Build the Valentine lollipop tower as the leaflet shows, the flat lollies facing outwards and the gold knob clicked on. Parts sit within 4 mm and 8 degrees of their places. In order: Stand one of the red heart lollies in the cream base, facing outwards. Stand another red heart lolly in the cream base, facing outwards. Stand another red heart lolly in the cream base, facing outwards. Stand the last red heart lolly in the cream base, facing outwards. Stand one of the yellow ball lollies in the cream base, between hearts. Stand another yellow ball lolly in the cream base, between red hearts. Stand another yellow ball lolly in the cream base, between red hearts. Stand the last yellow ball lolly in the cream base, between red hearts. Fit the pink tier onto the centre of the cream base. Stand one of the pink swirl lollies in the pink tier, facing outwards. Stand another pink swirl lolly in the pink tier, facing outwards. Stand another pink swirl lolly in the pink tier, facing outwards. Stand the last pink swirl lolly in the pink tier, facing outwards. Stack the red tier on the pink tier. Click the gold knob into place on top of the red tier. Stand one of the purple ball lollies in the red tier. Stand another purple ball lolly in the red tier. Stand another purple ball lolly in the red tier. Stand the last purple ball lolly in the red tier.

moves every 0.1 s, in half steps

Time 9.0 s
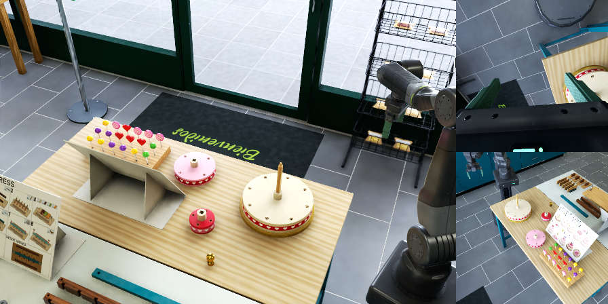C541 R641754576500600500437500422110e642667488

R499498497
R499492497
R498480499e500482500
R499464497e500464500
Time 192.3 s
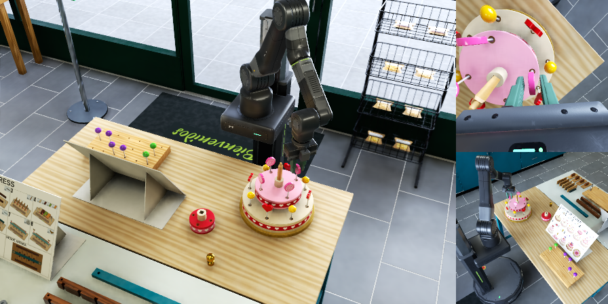C541 R559792563499600504593500535026e548668625

R499490502
R499476502
R496458500
R491444499498504499500
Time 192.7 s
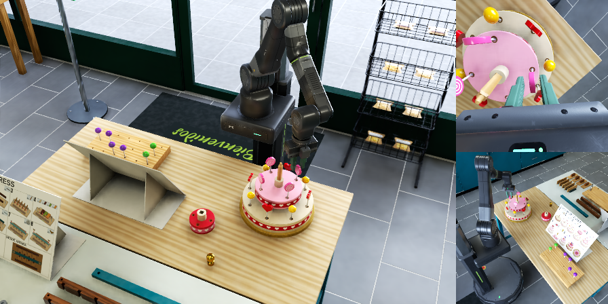C541 R558788563499600504593500535026e547666628

R481430496500510500503
R471414494500516500500
R453416488499520502505
R433434483499520502500
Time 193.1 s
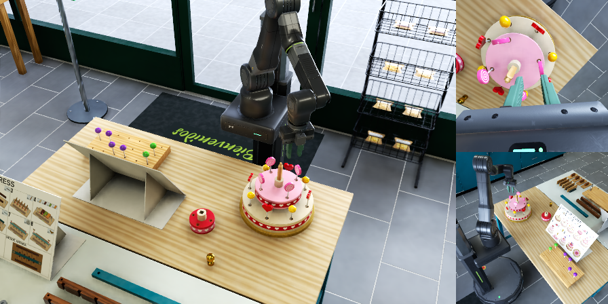C541 R552771561499600503597500525031e541661636

R418466477500520500503
R409502473498520499500
R404528473500522500500
R408542475499522502500
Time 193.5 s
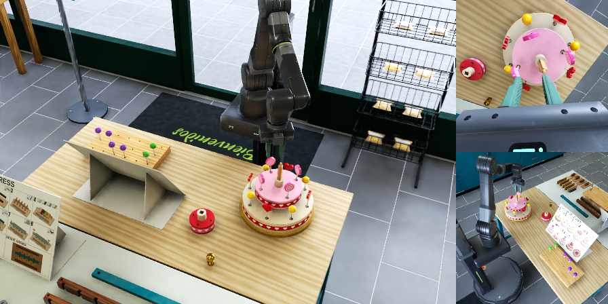C541 R533769555500600503600500510034e534661632

R410548474499520502504
R412550475497520501500
R412550475497520501503
R413548478499520502500
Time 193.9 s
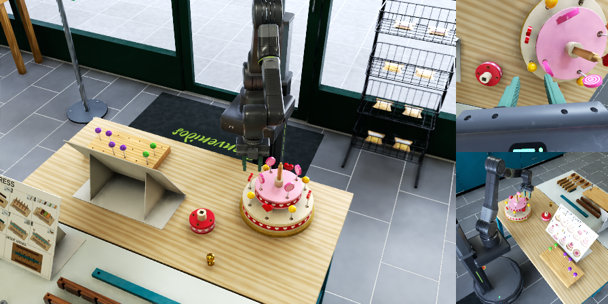C541 R514780549500600502600500494041e527667622

R413548478499520502500
R412548475497520501500
R412550475497522501504
R414550476497522501500
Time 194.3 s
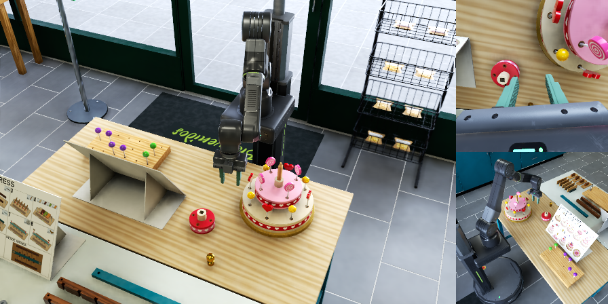C541 R495791544500600501598500478045e518674611

R414550476499520502503
R414550476499520502500
R422556479497520501500
R435562484497520501500
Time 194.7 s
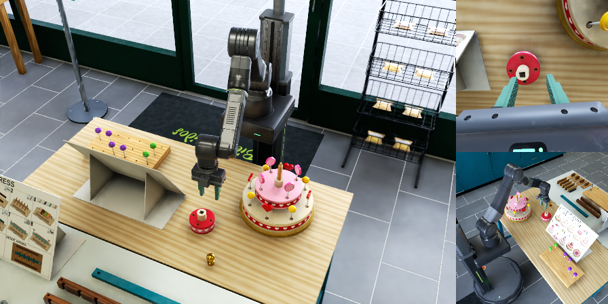C541 R478801539500600501594500465048e507684602

R455558489500514500500
R478548494500506500500
R496530500499502502503
hold
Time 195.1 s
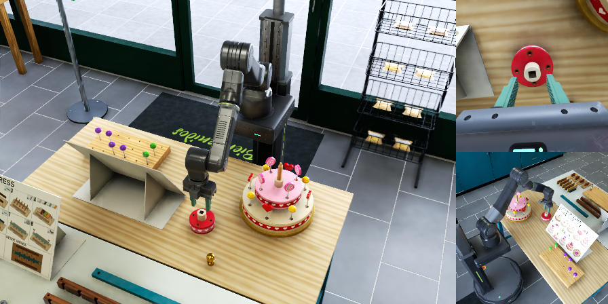C541 R470814537500600501590500457048e503692596

R501500503
hold
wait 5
R502498501
hold
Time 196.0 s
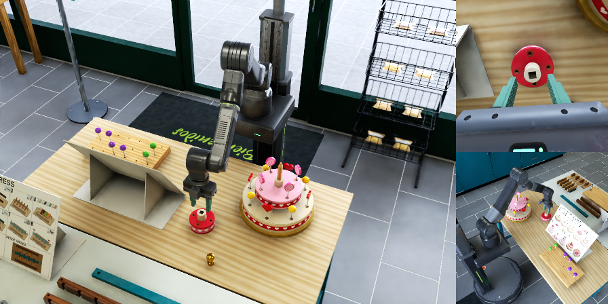C541 R470814537500600500590500457051e503692596

hold
hold
R501512503
R500528500498500499500
